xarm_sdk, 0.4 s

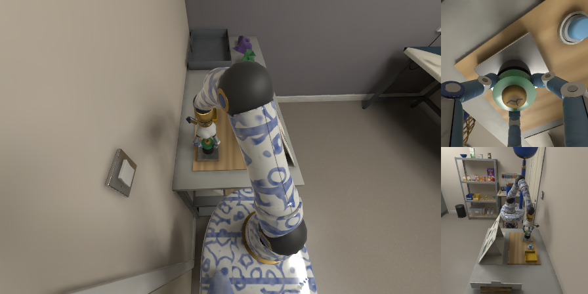R 460 214 91, 0 1 -100, 51 -86 -1, 51, tips 0 -34 146, 29 17 146, -30 17 146. Base. Head 0 57. Camera 10 151 754, 54 0 -84, 0 -100 0
arm.set_servo_cartesian([460.2, 214.3, 91.2, -179.7, -0.2, 30.5])
arm.set_gripper_position(308)
arm.move_thumb(0.0, -33.8, 146.2)
arm.move_index(28.6, 16.7, 146.2)
arm.move_middle(-29.6, 17.2, 146.2)
base.move(0.0, 0.0, 0.0)
head.move(0.0, 57.3)

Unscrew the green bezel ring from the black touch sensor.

arm.set_servo_cartesian([460.2, 213.5, 92.0, -179.8, -0.1, 80.4])
arm.set_gripper_position(218)
arm.move_thumb(0.0, -17.7, 141.2)
arm.move_index(10.6, 5.8, 138.9)
arm.move_middle(-10.6, 6.5, 138.8)
base.move(0.1, 0.1, 0.0)
head.move(0.0, 57.2)
